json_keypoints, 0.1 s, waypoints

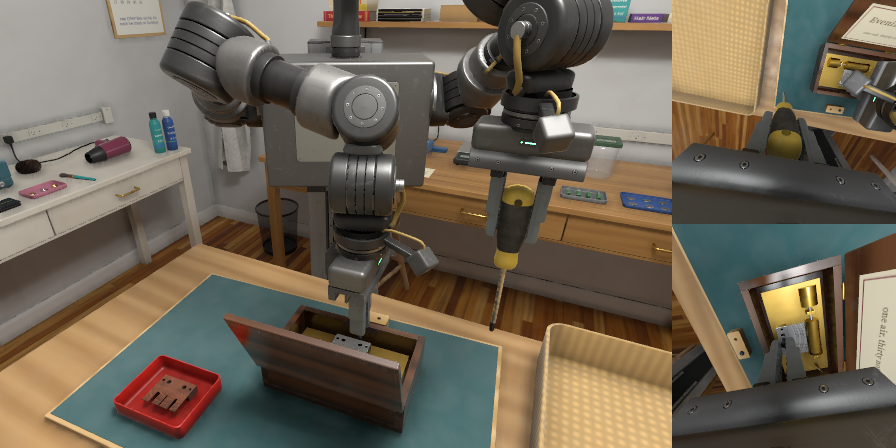R 554 17 97, 0 0 -100, 93 -37 0, 8. L 578 189 260, 0 1 -100, -44 -90 -1, 33. Camera 1002 -7 488, -88 -2 -47, -1 100 -1
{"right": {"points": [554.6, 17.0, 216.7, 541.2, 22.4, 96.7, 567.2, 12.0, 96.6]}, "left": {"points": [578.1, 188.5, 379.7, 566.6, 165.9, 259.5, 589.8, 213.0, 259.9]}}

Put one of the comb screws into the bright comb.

{"right": {"points": [551.9, 17.1, 208.7, 542.9, 20.8, 88.7, 561.6, 13.6, 88.7]}, "left": {"points": [579.0, 188.8, 379.1, 574.6, 180.6, 259.1, 583.7, 198.9, 259.2]}}
